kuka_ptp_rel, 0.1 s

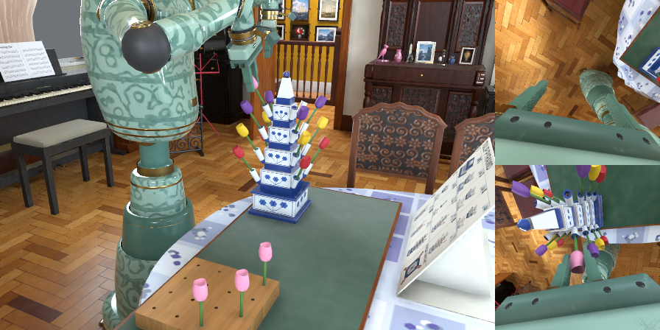R joints 64 61 -54 133 120 -103 -67, 358 -190 391, 13 34 -93, -20 -91 -36, 24. L joints 97 76 -83 125 -125 122 -172, 346 340 422, 0 0 -100, 1 -100 0, 110. Torso joints 442. Base. Camera 506 -1281 568, -14 93 -34, 99 15 1

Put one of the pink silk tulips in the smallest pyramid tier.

R: PTP_REL {A1 -0.01, A2 -0.06, A3 0.00, A4 -0.06, A5 -0.06, A6 0.02, A7 -0.05}
R: GRIP(38.5)
